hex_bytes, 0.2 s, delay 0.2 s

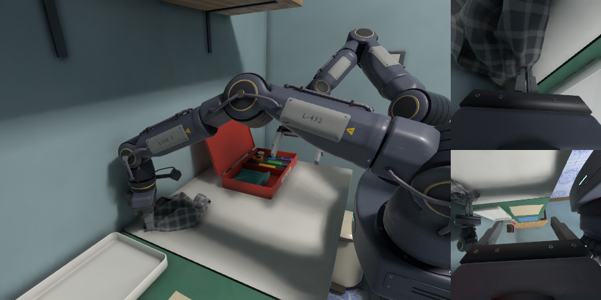R 174 257 608, -41 61 -67, 85 0 -52, 105. L -229 438 574, 0 100 1, 16 1 -99, 3. Base. Camera 451, -1 36 93, 100 4 0

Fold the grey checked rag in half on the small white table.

8008008008008008000B57FE7FE7F6800800800F35800800800
